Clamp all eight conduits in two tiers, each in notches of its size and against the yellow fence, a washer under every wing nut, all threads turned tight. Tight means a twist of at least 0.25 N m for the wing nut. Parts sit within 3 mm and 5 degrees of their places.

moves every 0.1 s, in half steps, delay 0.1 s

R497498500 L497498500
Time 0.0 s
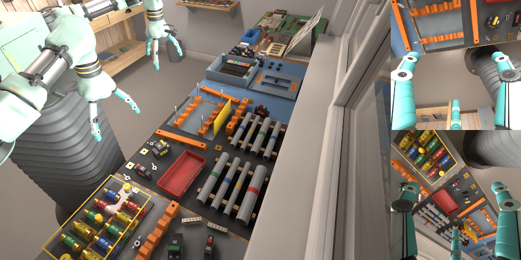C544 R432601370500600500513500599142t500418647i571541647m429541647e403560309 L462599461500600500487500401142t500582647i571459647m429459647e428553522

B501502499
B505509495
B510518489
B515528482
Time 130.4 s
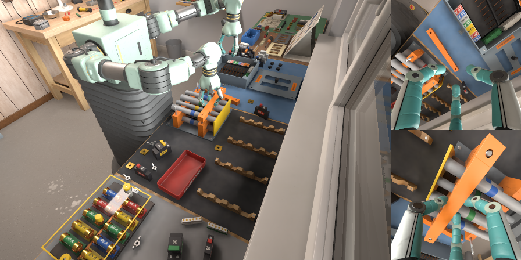C544 R513652451504600500412503548034t500474647i520514646m480513646e465585398 L542620515500600500562500578047t500531647i527484647m473484647e518580578

hold
hold
hold
Ri497494498
hold
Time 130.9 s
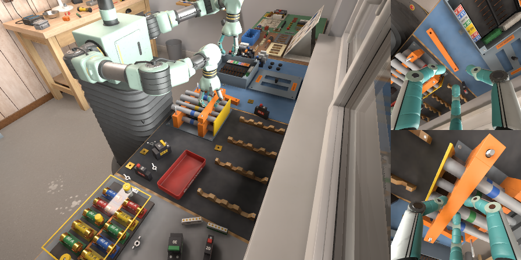C544 R513653451504600499412503548034t500474647i520514646m480513646e465586398 L542620515500600500562500578047t500531647i527484647m473484647e518580578

hold
R496506499i495496498
R496516499499500499500
R496520499
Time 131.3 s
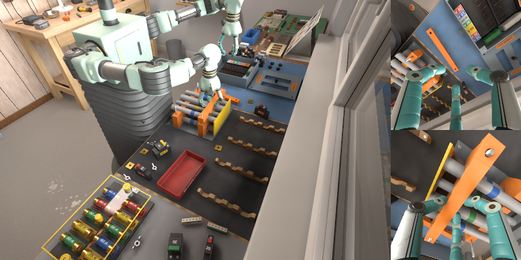C544 R513654451504600499412503548034t500474647i520514646m480513646e465586398 L542620515500600500562500578047t500531647i527484647m473484647e518580578

R496518499
R497510500
hold
R497500500
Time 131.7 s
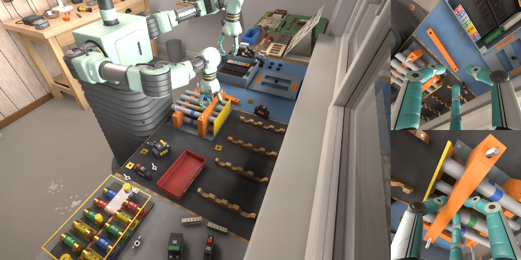C544 R513657451504600499412504548033t500474647i519514646m480513646e465588398 L542620515500600500562500578047t500531647i527484647m473484647e518580578

hold
hold
Rt500504499i498497499m502498499 L493504499500526500500t500502500i502499500m498499500
R496492496t500501500i500500501m500500501 L491512497500550500500
R484458482t500498500i501501500m498501500 L487522496500574500500
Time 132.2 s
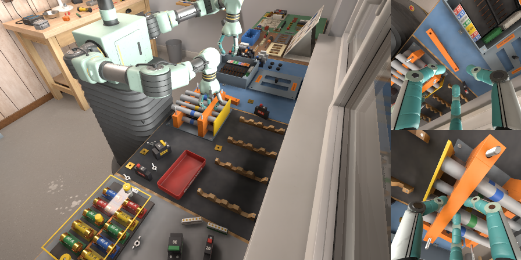C544 R513657451504600499412504548034t500473648i519514646m480514646e465588398 L542621515500600500569500572049t500533647i528484647m472484647e518580578

R471424461t500497500i503501500m497501500 L486528495500582500500
R451412430t500496499i504502499m496502499 L481536493500586500500
R433422402501500501500t500494499i507503500m494503500 L479542490500588500500
R421440383i507502500m494502500 L479544490500588500500
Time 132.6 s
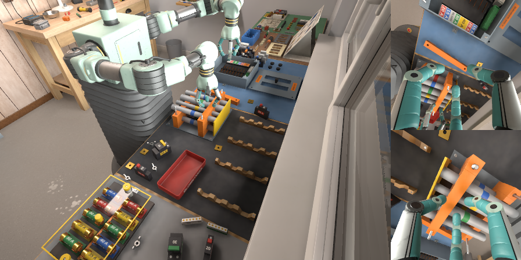C544 R508646442504600499412504548043t500469647i523516646m476516646e459581390 L540626514500600500594500535051t500533647i529483647m471483647e518582579

R417448373t500498500m495501501 L480544492500588500500
R416452371500500503500 L481540493500588500500
R416452371500500503500 L483538495500588500500
R414454373 L483534495500588500500
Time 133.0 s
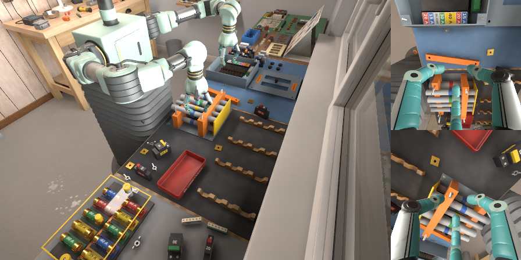C544 R495639423503600500412503548050t500467647i528517646m472517647e443575374 L537633513500600500599500489051t500533647i529483647m471483647e518584580

R414454373500500503500 L484534493500588500500
R414454370 L484532493500588500500
R414454370500500503500 L484534493500588500500
R414454370500500503500 L486532495499588499500
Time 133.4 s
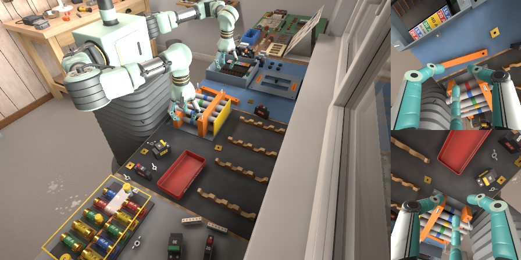C544 R483632403502600500412502548050t500467647i528517646m472517647e424571362 L535639512499600500584501445051t500533647i529483647m471483647e518585580

R416454371 L486532495499586499500
R416454371500500503500 L486532495500586500500
R416454371500500503500 L484532496500588500500
R416454371 L486534495500588500500
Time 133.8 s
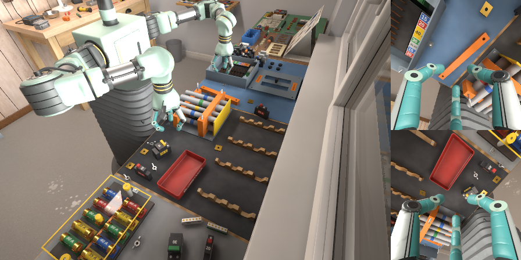C544 R470625383501600500412501548050t500467647i528517646m472517647e404569356 L533644511500600500551500414051t500533647i529483647m471483647e518586580

R420456378500500503500 L483534495500588500500
R440468412 L483540495500588500500
R462480450 L481544493500588500500
L483546495500588500500
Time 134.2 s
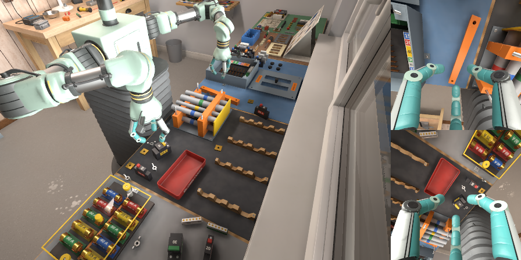C544 R460620367500600501412500548050t500467647i528517646m472517647e391568355 L531650510500600500506500400051t500533647i529483647m471483647e519587579

R496496496 L484542496500588500500
L486536497500588500500
L489530497497584500500
L491534497497570500500
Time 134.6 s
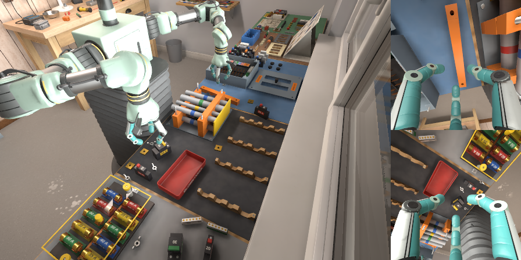C544 R460620366500600500412500548050t500467647i528517646m472517647e390568355 L529656509500600500460500408051t500533647i529483647m471483647e519589578

L493542499500554500500
L497536500500534500500
L497526500
L499510501500508500500
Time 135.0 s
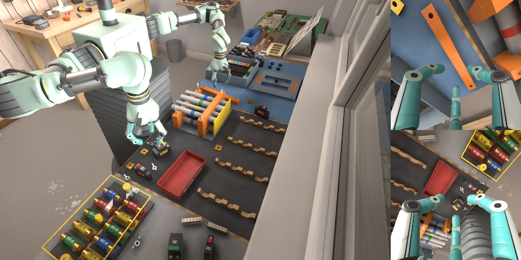C544 R460620366500600500412500548050t500467647i528517646m472517647e390568355 L528662509500600500440500420051t500533647i529483647m471483647e520591577

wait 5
L499498501
hold
hold
L500534503
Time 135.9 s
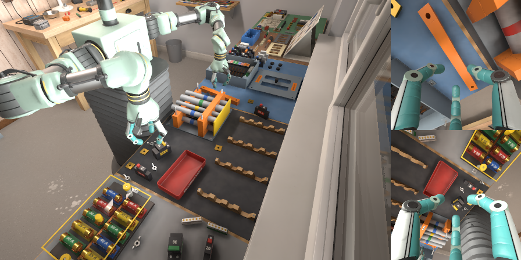C544 R460620366500600500412500548050t500467647i528517646m472517647e390568355 L528663509500600500439500421051t500533647i529483647m471483647e520591577

L500566506
L499588504
L499584504
L499560501
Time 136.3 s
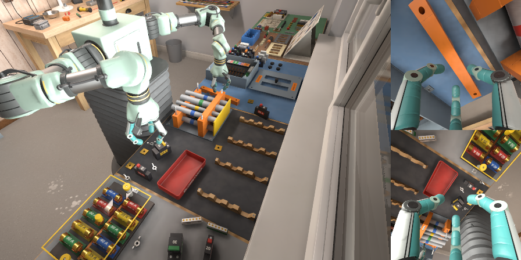C544 R460620366500600500412500548050t500467647i528517646m472517647e390568355 L528674509499600500439500421051t500533647i529483647m471483647e520597577

hold
L499510501499500499500
hold
hold
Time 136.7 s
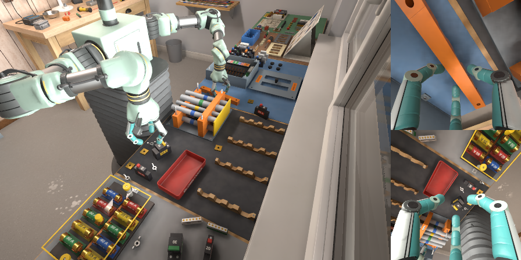C544 R460620366500600500412500548050t500467647i528517646m472517647e390568355 L528678509500600500439500421051t500533647i529483647m471483647e520599576

hold
Lt500496500i496502500m504502500
Lt500488500i489506500m511506500
Lt500488500
Lt500494500i489506500m511506500
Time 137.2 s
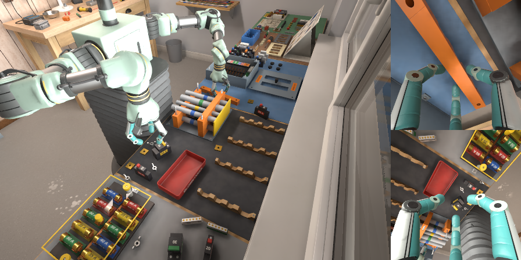C544 R460620366500600500412500548050t500467647i528517646m472517647e390568355 L528678509500600500439500421039t500527647i524486647m476486647e520599576

Lt500497498i498502498m502503498
Lt500495496i497505496m504505496
Lt500493497m502505497
Li499504498
